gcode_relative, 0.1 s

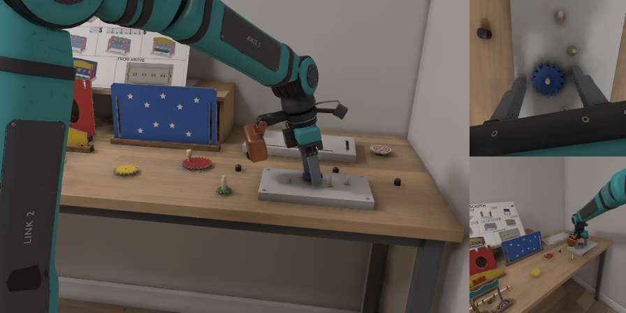R 685 -293 816, 11 -23 -97, -90 -43 0, 66. Camera -252 -441 1210, 88 31 -36, 34 -94 2

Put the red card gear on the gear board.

G91 G1 X-0.4 Y7.9 Z10.0 A0.0 B0.0 C-0.5 S65.9
